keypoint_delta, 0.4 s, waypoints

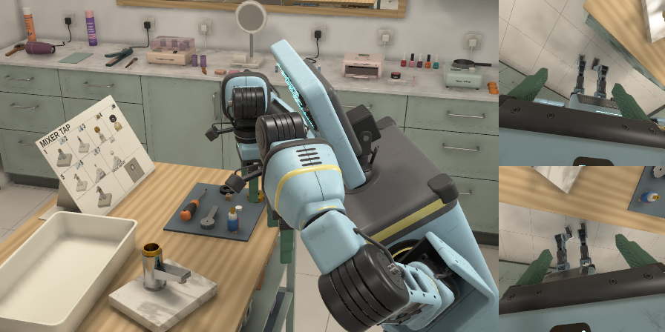R -8 677 1259, 0 100 0, -15 0 99, 109. L 47 612 932, 0 100 0, -16 0 99, 110. Base. Camera 1825, -1 45 90, 100 1 0

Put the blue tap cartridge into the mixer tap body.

R487507565485500560515500439 B500500500
